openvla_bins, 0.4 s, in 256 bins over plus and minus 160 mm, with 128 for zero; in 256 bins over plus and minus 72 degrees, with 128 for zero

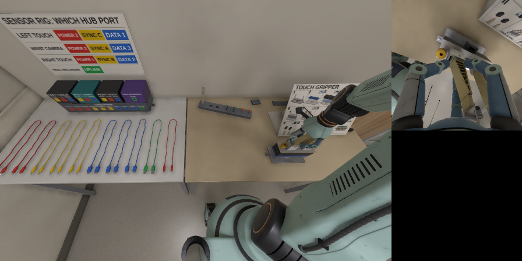R 469 43 600, 3 52 86, 100 2 -5, 34, tips 0 -24 146, 22 13 147, -22 12 147. Base. Head 0 58. Camera 705, 0 -53 -85

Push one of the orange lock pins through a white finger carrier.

128 109 98 128 128 128 61 128 128 128 128 128 128 128 128 128 128 128 128 128 128
